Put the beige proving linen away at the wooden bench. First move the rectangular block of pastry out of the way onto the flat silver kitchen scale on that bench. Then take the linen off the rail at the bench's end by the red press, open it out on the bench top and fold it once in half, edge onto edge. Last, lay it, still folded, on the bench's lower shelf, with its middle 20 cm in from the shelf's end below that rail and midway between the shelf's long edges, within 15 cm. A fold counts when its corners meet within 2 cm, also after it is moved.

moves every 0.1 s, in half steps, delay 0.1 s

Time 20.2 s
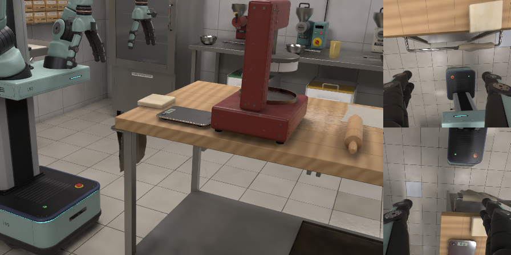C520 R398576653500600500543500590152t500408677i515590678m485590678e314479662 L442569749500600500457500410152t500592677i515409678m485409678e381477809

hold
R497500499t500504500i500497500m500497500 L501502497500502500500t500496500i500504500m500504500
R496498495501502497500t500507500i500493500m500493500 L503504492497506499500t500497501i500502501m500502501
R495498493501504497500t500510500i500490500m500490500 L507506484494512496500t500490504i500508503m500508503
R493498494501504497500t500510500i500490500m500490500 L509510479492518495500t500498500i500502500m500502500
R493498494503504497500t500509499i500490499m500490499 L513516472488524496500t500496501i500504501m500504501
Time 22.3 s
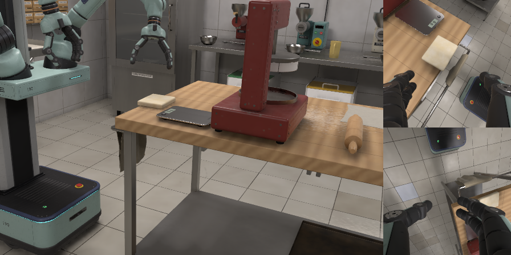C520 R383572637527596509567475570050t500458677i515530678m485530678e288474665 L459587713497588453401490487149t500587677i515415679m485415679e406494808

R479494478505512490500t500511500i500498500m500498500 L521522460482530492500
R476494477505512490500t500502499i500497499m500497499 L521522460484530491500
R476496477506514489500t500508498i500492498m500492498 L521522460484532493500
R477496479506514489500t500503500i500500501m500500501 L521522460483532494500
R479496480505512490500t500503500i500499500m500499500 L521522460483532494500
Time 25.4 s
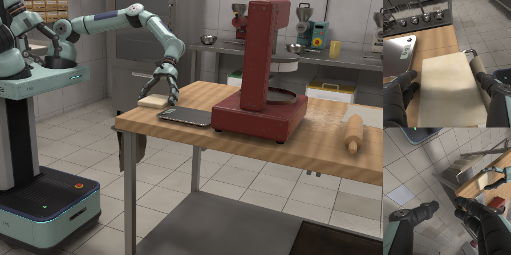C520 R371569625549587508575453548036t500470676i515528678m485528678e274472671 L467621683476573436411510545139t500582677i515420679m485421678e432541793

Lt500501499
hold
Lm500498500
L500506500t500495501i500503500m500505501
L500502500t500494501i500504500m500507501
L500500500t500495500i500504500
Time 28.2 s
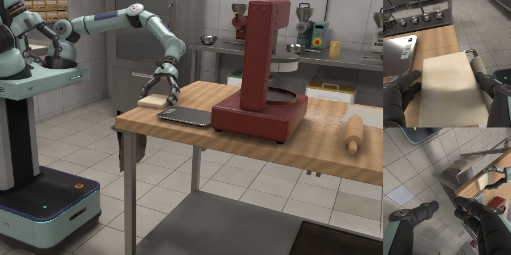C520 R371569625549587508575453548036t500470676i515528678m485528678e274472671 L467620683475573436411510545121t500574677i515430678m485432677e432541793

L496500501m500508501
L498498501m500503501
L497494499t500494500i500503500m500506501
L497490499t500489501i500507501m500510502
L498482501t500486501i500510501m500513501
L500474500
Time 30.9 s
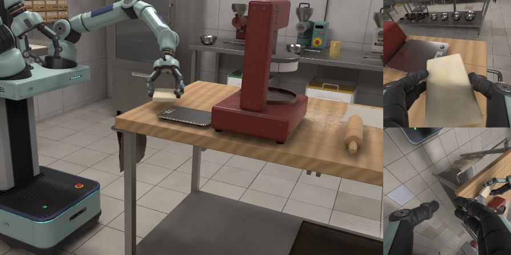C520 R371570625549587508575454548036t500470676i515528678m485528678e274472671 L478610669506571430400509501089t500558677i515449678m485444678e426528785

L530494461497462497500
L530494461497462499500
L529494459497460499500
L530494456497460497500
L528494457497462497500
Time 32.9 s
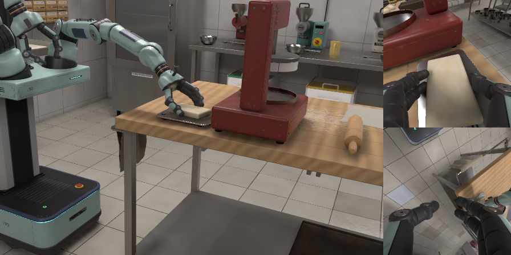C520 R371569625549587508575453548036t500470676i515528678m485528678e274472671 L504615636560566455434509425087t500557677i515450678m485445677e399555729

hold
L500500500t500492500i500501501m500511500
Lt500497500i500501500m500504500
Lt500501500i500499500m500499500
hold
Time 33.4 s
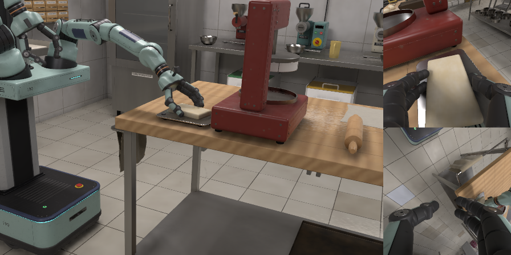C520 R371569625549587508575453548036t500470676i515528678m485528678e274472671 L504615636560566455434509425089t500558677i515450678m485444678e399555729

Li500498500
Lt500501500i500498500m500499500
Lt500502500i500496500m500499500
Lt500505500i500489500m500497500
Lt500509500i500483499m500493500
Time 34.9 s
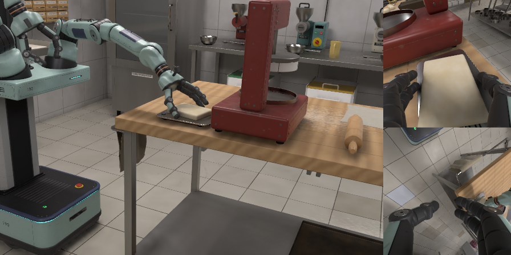C520 R371569625549587508575453548036t500470676i515528678m485528678e274472671 L504615636560566454434508425136t500582676i515423678m485423678e400555729

hold
R501504502504502499500 L497492503t500499500
R504510505508504499500 L494484507
R505518507513506499500 L487468511
R508522510516508498500 L482456520500502500500t500497500i500503500m500502500
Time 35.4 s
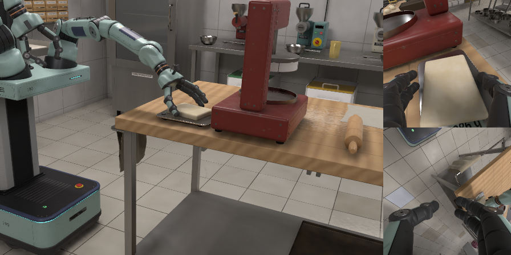C520 R372571626550586511576451543036t500470676i515528678m485528678e276473670 L502612637560566454434509425136t500581676i515423678m485423678e398548729

R511526511521510498500 L476452533503508501500t500494500i500506500m500506500
R511528513523510498500 L470454546504512505500t500491500i500509500m500509500
R513532512525512497500 L469464559507520506500t500490500i500510500m500510500
R511534513525514497500 L465472569507526508500t500491500i500511500m500511500
R513536516527514498500 L463478581508532510500t500493500i500511500m500511500
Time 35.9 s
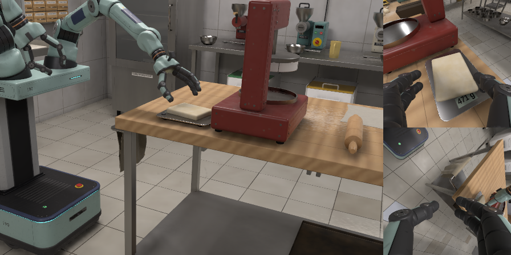C520 R375579629553581524578442524036t500470676i515528678m485528678e282475663 L494602650552569449424509435112t500569677i515435678m485434678e398521742

R515538518529514497500 L458478591509538512500t500494500i500512500m500511500
R515542516531516497500 L458478598511542513500t500494500i500512500m500511500
R515542516531516497500 L456478598511544513500t500493500i500512500m500511500
R514542518531516497500 L456480598509544513500t500492500i500511500m500512500
R514542518531516497500 L457482600509542513500t500491500i500511500m500512500
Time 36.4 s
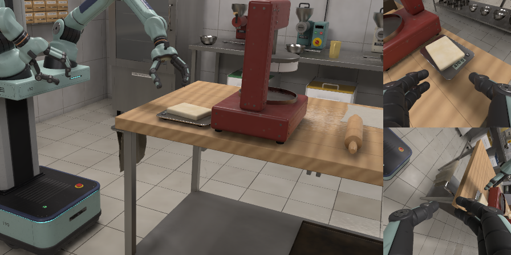C520 R379590634559571537578438496036t500470676i515528678m485528678e291480654 L482596674525577442406506467084t500559677i515452678m485451678e410506775

R515542518531516497500 L459490599507540512500t500491500i500511500m500512500
R515542516531516497500 L459500599502536510500t500491500i500512500m500512500
R515542518531516497500 L462514601495532508500t500490500i500512500m500512500
R514542520531516497500 L464526600488526509500t500489500i500505500m500505500e517506599
R514542520532516499500 L464536602481522507500t500489500i500504500m500505500e509506591
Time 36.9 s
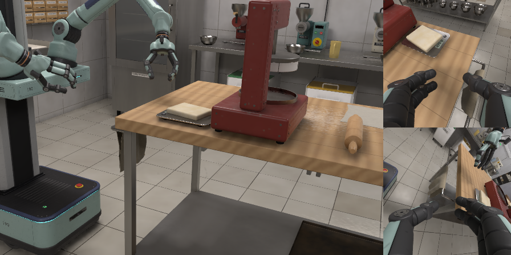C520 R383601639567558547574441467036t500470676i515528678m485528678e299488642 L470598700502577437400500497053t500544677i515468678m485468678e414504802

R514542518533516496500 L464540600479520506500t500489500i500503500m500503500e508510587
R514544518531516497500 L465542599479520506500t500493500i500499500m500500501e510518582
R515544518531514497500 L467544598479520506500t500495499i500505499m500505499e509524574
R516544520531514497500 L468546600476518505500t500499500i500501500m500501500e511534579
R514548518531512497500 L465544599476518505500t500496500m500501500e514546587
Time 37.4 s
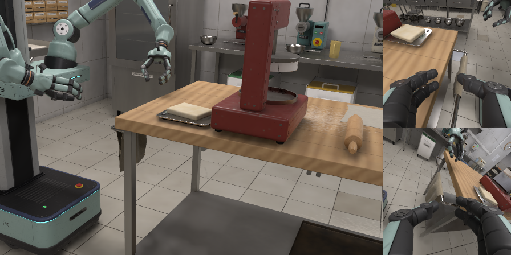C520 R388612644575541551566453441036t500470676i515528678m485528678e307502630 L460608725487564424401498514039t500533676i515472677m485472678e416508823

R513550523529510497500 L464542600478518504500t500494499i500502500m500504499
R515554522529508497500 L465544599478518504500t500499500i500500501m500499500
R513558523528506496500 L467546592476518505500t500499500m500501500
R514560525530504495500 L467548581476514505500t500501501m500498501
R514564525528502496500 L469554565476506505500
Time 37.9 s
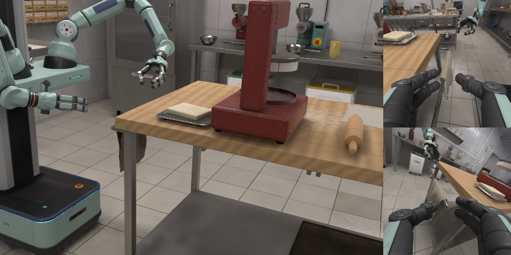C520 R392626650580524556561469427036t500470676i515528678m485528678e313524617 L450619749474546415404500529036t500530676i515471678m485472678e418523844

R513564527528500496500 L472558543474498506500m500499500
R513566527528500496500 L476564522472490504500
R513566527528500496500 L481568505470484505500
R515564527528500494500 L481570495470480505500
R516562526526500494500 L481570490470478505500
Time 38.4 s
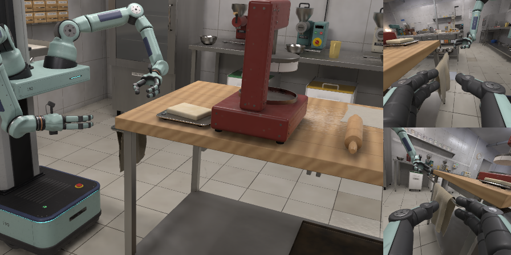C520 R395643658580505560560487421036t500470676i515528678m485528678e317554609 L444635754482522404402503519036t500530677i515471678m485471678e419550861

R520558524524500495500 L480570488472476504500
R523554521522500496500 L482570488472476504500
R531548518518500495500 L488568485472478504500
R539540513512500498500 L496562478475482503500
R542530509507500497500e535548519 L507554467480488503500
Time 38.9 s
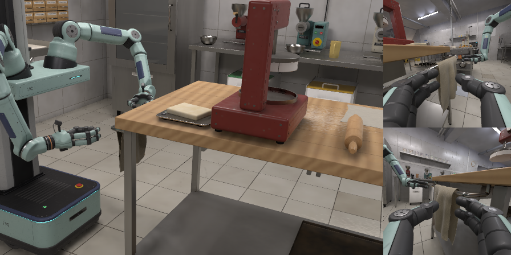C520 R403656663579491560560499420036t500470676i515528678m485528678e322578611 L441652750500496400400501500036t500530677i515471678m485471678e412587869

R543524507506502498500 L518544459485492501500
R541520506504502499500 L527534453489494500500
R536514503501500497500 L528524455
R529510502501500497500 L524518463496498501500
R522508502 L518512474
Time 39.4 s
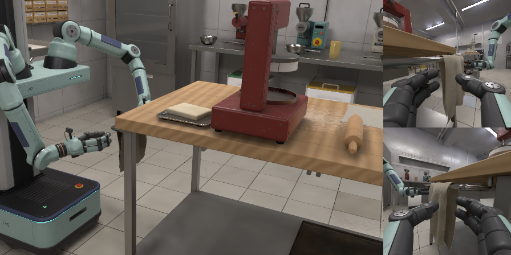C520 R413661664579487560560500420036t500470676i515528678m485528678e329586615 L447661739504487401400500495036t500530677i515471678m485471678e414604858

R513506501 L509506486
R504502500500502500500 L504502494
hold
hold
hold
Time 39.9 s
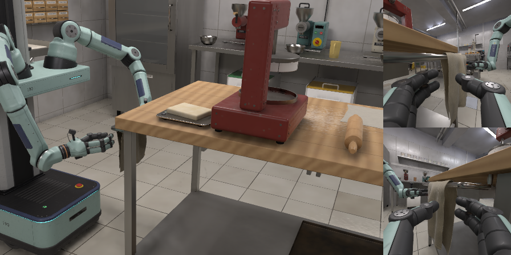C520 R414662664579486559560500420036t500470676i515528678m485528678e330588616 L449662737505486401400500495036t500530677i515471678m485471678e414605857

R501500504 L499500496
R506500510 L496500489
R512500519 L490498480
R515500527 L487500473
R517500534 L483500466
R521500539 L480500460
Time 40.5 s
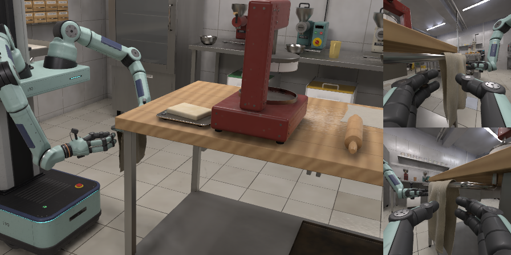C520 R417662669579486559560500420036t500470676i515528678m485528678e332588617 L447662732505486401400500495036t500530677i515471678m485471678e415607855

R522500541 L480502460
R521504539 L480506460
R517516534499500503500 L483516466502500499500
R515528528 L488530475504500499500
R511544522497500503500 L494548485506500500500
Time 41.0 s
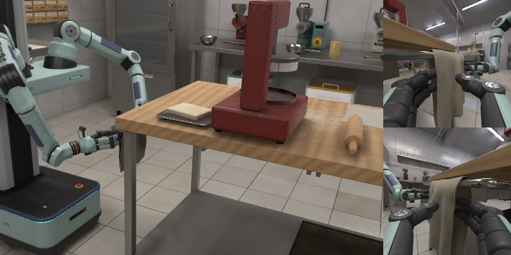C520 R422664679580487559560500420036t500470676i515528678m485528678e337592621 L442664722505487401400500495036t500530677i515471678m485471678e414612850

R506560517496500506500e518534523 L497562493507500502500
R504570509495500508500 L499574498509500501500
R503574507495500508500 L503580501509500501500
R503576507494500507500 L503580503509500501500
R502574506494500507500 L504580505509500501500
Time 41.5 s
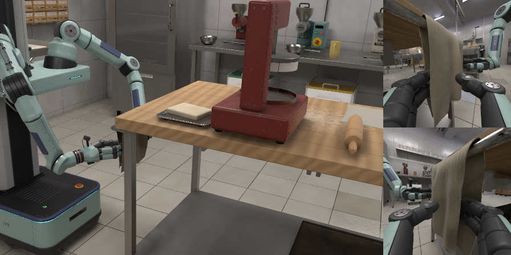C520 R424681682580493560560500420036t500470676i515528678m485528678e340604627 L442682721505493400400500495036t500530677i515471678m485471678e413621842

R500566506494502507500 L503570503508500499500
R502554506494502507500 L503558501508500499500
R501540504 L503542501
R500524500497500503500 L503528501504498500500
R498512501499500503500 L500512500
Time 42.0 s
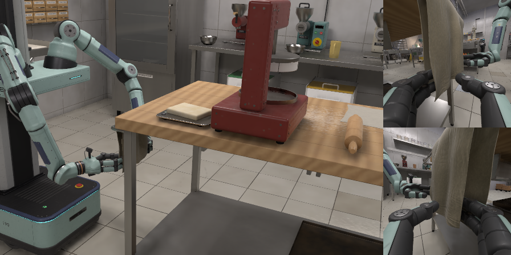C520 R424696684580499560560500420036t500470676i515528678m485528678e341613633 L442698722504499400400500496036t500530677i515471678m485471678e411627835

hold
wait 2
L500500500
hold
R502500499t500503500i500497500m500497500 Lt500496500i500504500m500503500
Rt500505500i500496500m500496500 L502500499t500494500i500506500m500505500
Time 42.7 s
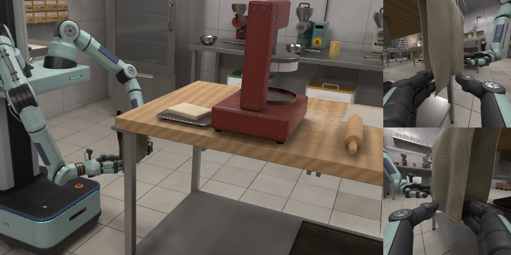C520 R424697684580500560560500420036t500470676i515528678m485528678e341613633 L442699722505500400400500495036t500530677i515471678m485471678e411627835

Ri500495500m500495500 Li500506500
R499500498t500505500i500496500m500496500 Lt500494500i500506500m500505500
Rt500505500i500496500m500496500 Lt500494500i500506500m500505500
Rt500505500i500496500m500496500 Lt500494500i500506500m500505500
Rt500505500i500496500m500496500 Lt500494500i500506500m500505500
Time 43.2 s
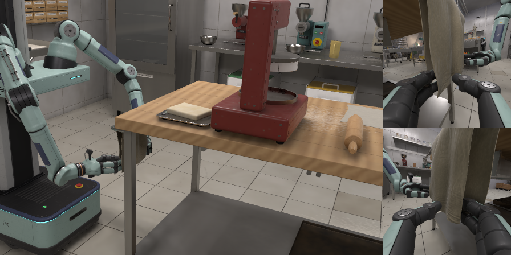C520 R424697683580500560560500420022t500478676i515522678m485522678e341613633 L443699722505500400400500495019t500521677i515480678m485479678e411627835

Rt500505500i500496500m500496500 Lt500495500i500506500m500505500
Rt500505500i500496500m500496500 Lt500495500i500506500m500505500
Rt500505500i500496500m500496500 Lt500495500i500506500m500505500
Rt500505500i500495500m500495500 Lt500495500i500506500m500505500
Rt500505500i500495500m500495500 Lt500495500i500506500m500505500
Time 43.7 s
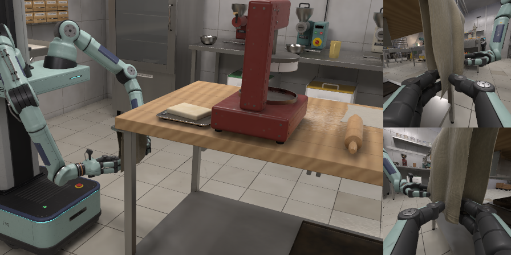C520 R424697683580500560560500420008t500486676i515516678m485516678e341613633 L443699722505500400400500495003t500513677i515489679m485486678e411627835

Rt500505500i500495500m500495500 Lt500494500i500506499m500505500
Rt500505500i500495500m500495500 Lt500494500i500506499m500505500
Rt500505500i500495500m500495500 Lt500494499m500506500
Rt500505500i500495500m500495500 Lt500498498i500504498m500507499
Ri500494500m500495500 Lt500495498i500505498m500505499
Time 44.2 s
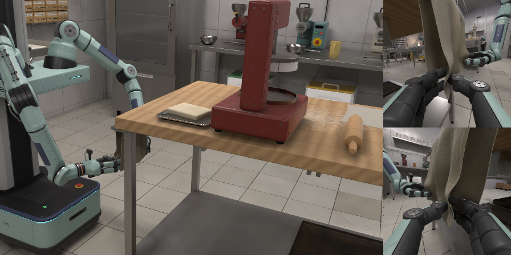C520 R424697683580500560560500420000t500492677i515511679m485510679e341613633 L443699722505500400400500495000t500510678i515491680m485490680e411627835

Rt500501499i500493499m500493499 Lt500487495i500510496m500508496
Rt500504499i500497499m500497499 Lt500479490i500516493m500513493
Rt500513495i500491496m500491496 Lt500474486i500521490m500518490
Rt500521490i500486493m500486493 Lm500518491
Rt500525486i500481490m500481490 Lt500475487
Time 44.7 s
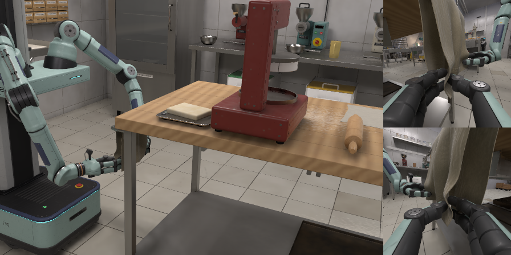C520 R424697683580500560560500420000t500492678i515509679m485509679e341613633 L443699722505500400400500495000t500509678i515492679m485492678e411627835

R502500499 L501500502
Rt500524487i500482491m500481491 L503500501
R503500497 L504500500
R504500494 L506500500
R504500494 L508500499
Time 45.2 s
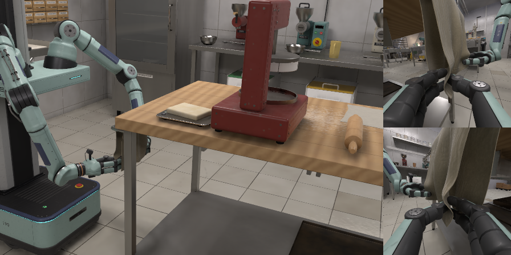C520 R425697683580500560560500420000t500493677i515508678m485509679e341613633 L443699722505500400400500495000t500509678i515492679m485492678e411627835

R504500494 L509500501
R504500494 L507498502
R504500494 L507498502
R504500494 L506500500
R504500494 L506500500
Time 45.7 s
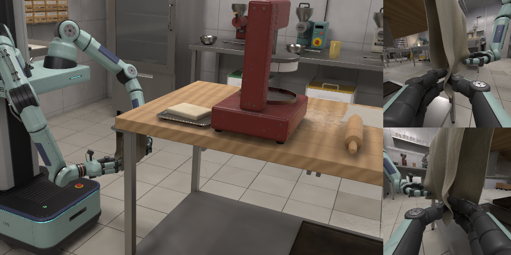C520 R426697681580500560560500420000t500493677i515508678m485509679e341613633 L445699722505500400400500495000t500509678i515492679m485492678e412627834

L504500500
R501500497 L504500500
hold
hold
R497496503503500503500 L496496501500500504500
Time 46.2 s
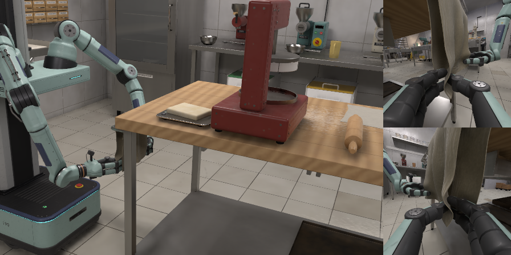C520 R427697680580500560560500420000t500493677i515508678m485509679e342613633 L446699722505500400400500495000t500509678i515492679m485492678e412627833

R493488505507500506500 L493488505499500509500
R486478508513500510500e506472487 L487478509500500517500
R478468511522500517500e505460481 L477466513500500528500
R470456518532500522500e504454477 L470452516497500537500
R465446520538500526500 L465440520496502546500e519442544
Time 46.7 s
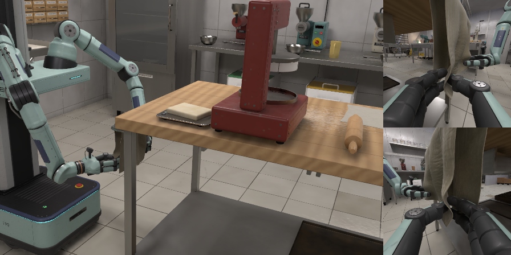C520 R423692682580501560559516421000t500493677i515508678m485509679e342605629 L443693724505501400401484495000t500509678i515492679m485492678e414620841

R461442521541500529500 L462434523496502551500e520434541
R461438521542500531500 L460432524497500553500e518432540
R466434524542500531500 L466430522497500553500
R476426522542500531500 L476422522499500552500
R488416524540500532500 L487412522501500551500
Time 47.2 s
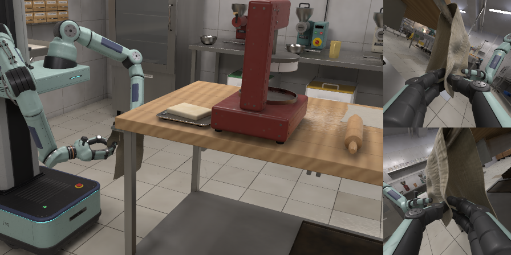C520 R414675688581501559547559434000t500493677i515508678m485509679e344588624 L433676730506501400420441495000t500509678i515492679m485492678e419601852

R499404524538500532500 L497404520501500551500
R507398523538500532500 L505396519500500549500
R513394523539500534500 L510394520502498549500
R516392524539502534500e530376527 L514392520502498551500
R516392524536502533500 L516392520502498551500
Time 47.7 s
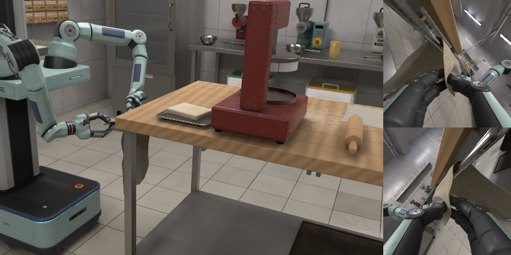C520 R415649694581506559522589461000t500493677i515508678m485509679e350558626 L434649736506506400455411492000t500509678i515492679m485492678e424569855

R519398523538502532500 L521396520500498551500
R527400520539504534500 L524400518500496551500
R532404517539504534500 L532404517500496551500
R537406518540504532500 L539406517499496552500
R541408516542506531500 L541410518499494552500
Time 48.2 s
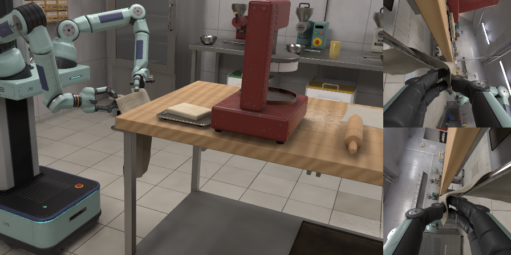C520 R421623700580510559491599494000t500493677i515508678m485509679e353528638 L440623741505510401501401490000t500508678i515492679m485492678e421535850

R541410516541506534500 L544410519499494552500
R541412516541506534500 L544412519499494552500
R540414515538506532500 L543414518501492551500
R543418511538508532500 L547418516501492551500
R548422507538508532500 L550422513500492549500
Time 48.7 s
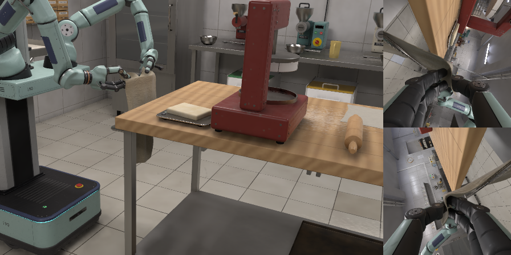C520 R432599704579513559463588530000t500493677i515508679m485508679e348506651 L452599745505513401547412491000t500508678i515492680m485492678e412512843

R555430504540508532500 L557430508498492550500
R563438497540510532500 L565440501498490550500
R570444492538510531500 L571446496500490549500
R577450489538512531500e495490508 L577448494500488549500
R581456488538512531500e494508485 L580454491500488549500
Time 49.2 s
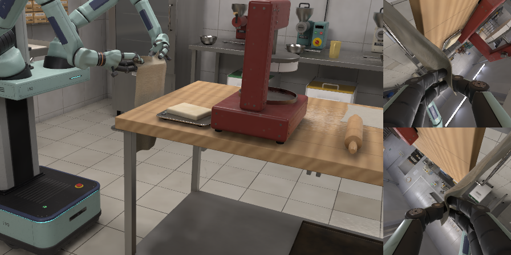C520 R449582705580515558445558560000t500494677i515508679m485508678e345498658 L468582746505515401582442495000t500508678i515491680m485492678e410505835

R585464480538512531500e504516481 L584464485499486548500
R587474475535514529500e518518495 L588474479499486543500
R589490470530514527500 L591488474502484540500
R591504465525514525500 L592504467503484535500
R595518457522514524500 L593516458503484531500
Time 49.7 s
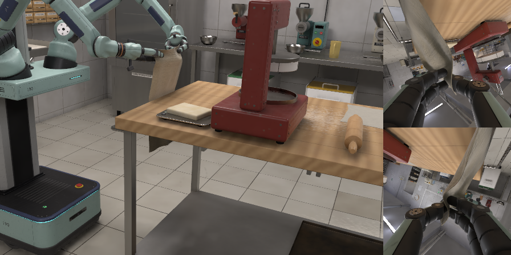C520 R472575700582519555442521579000t500494677i515509679m485508678e350504657 L491575741509519402598479505000t500508678i515491680m485493678e417510824

R596528454519516523500 L594526455504484528500
R597534452517516521500 L595530457506482526500
R595538452516518520500 L593534458505482524500
R592544456515520516500 L590542457504480522500
R589552457512522515500 L587550458505478518500
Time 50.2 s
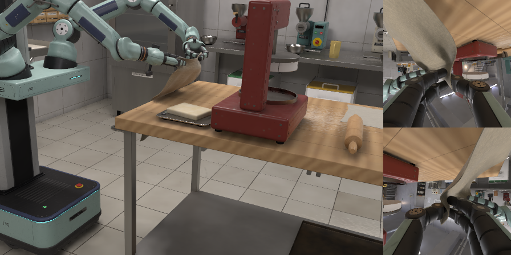C520 R497583688584526548452496587000t500494677i515509679m485508678e365519662 L516583729516526405598504517000t500508678i515491680m485493678e428526808

R584562461509522513500 L583558459503474514500
R578568463507524512500 L577566462504474511500
R574572465504526509500 L572570464504472511500
R571570468505528507500 L568568465505470509500
R562568472506530504500 L559564469505468507500
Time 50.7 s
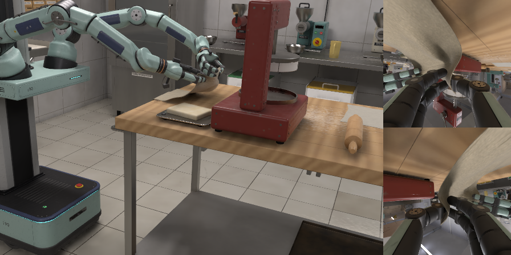C520 R518598679589532533471485594000t500494677i515509679m485508679e378540670 L537599718531532411591516537000t500508678i515491680m485493678e434546795

R555562477504530500500 L551560472505468507500
R545554483504526499500 L541550478502470506500
R535544484503522497500 L530540484501472504500
R523532487501516497500 L521528492503478503500
R513522491500512500500 L513516495503486501500
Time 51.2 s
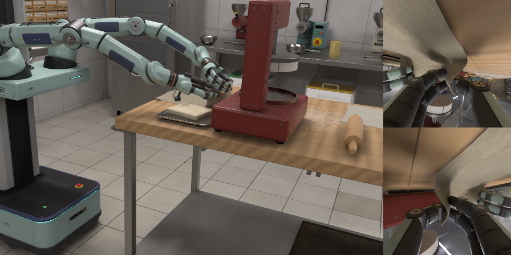C520 R530611674594531515491480598000t500494677i515509679m485509679e384557675 L548612712550536421579520559000t500508678i515491680m485493678e434553787

R508512493 L507508497
L503506501
hold
hold
hold
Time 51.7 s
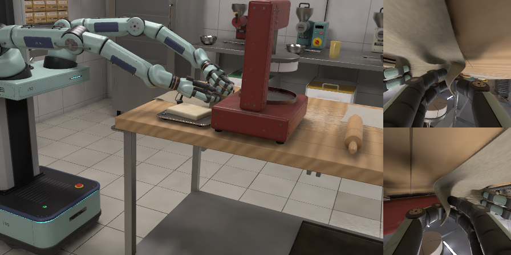C520 R532613674594531511495480598000t500494677i515509679m485510679e384559676 L550613711553537424576519562000t500508678i515491680m485493678e434554786

hold
hold
hold
hold
hold
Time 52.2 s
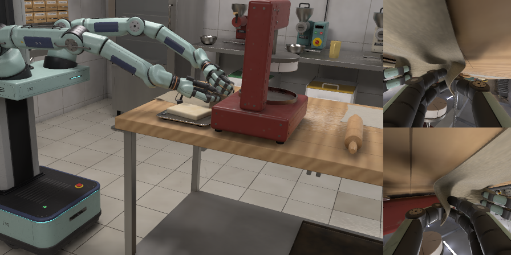C520 R532613674594531511495480598000t500494677i515509679m485510679e384559676 L550613711553537424576519562000t500508678i515491680m485493678e434554786

hold
hold
hold
hold
hold
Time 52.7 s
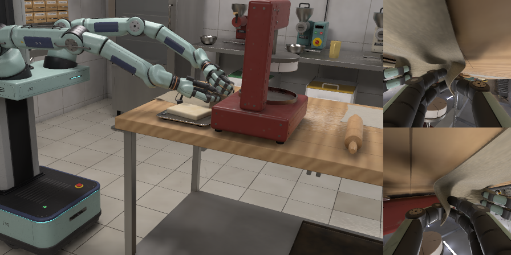C520 R532613674594531511495480598000t500494677i515509679m485510679e384559676 L550613711553537424576519562000t500508678i515491680m485493678e434554786

hold
hold
hold
hold
hold
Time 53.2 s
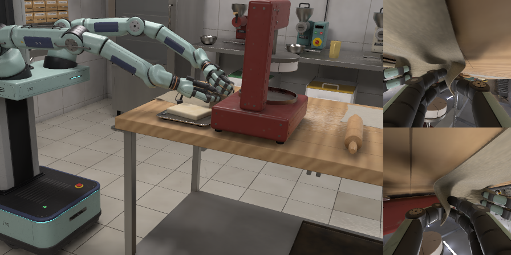C520 R532613674594531511495480598000t500494677i515509679m485510679e384559676 L550613711553537424576519562000t500508678i515491680m485493678e434554786

hold
hold
hold
hold
hold
